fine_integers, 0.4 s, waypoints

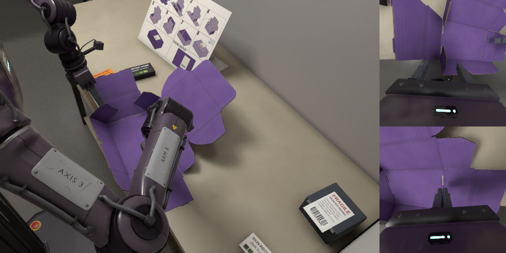R 411 -119 893, 8 23 -97, 2 -97 -23, 2. L 319 138 955, 26 -26 -93, -3 -97 26, 71. Base. Camera 198 -618 1665, 35 55 -76, 87 -48 6
41086,-11939,89299,-29024,-171,-1208,161,31940,13776,95527,28519,88,3872,7055,0,0,0

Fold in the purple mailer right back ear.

42851,-19812,88989,-27253,380,-100,0,37741,7610,95936,29986,-188,2984,7039,2,4,0
